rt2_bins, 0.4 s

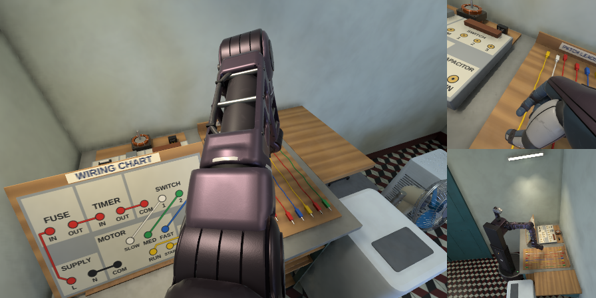R 115 -569 70, 28 31 -91, 47 -87 -15, 12, tips 13 22 104, 13 56 106, 6 37 63, -8 34 55, -18 33 50. Base. Head -80 42. Camera 64 -86 604, 13 -73 -67, -98 -17 0

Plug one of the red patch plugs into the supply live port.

0 110 141 126 138 164 86 219 128 128 128 128 128 128 128 128 128 128 128 128 128 128 128 128 128 128 128 128
